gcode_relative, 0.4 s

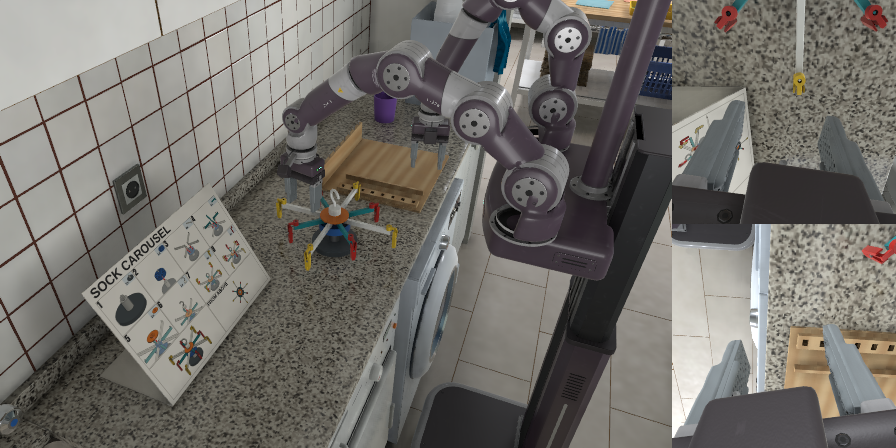R 335 -153 233, 0 1 -100, 97 25 0, 60. L 564 143 234, 0 0 -100, -98 21 0, 60. Base. Camera 82 1124 971, 30 -75 -59, -93 -38 0

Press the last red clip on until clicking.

M2
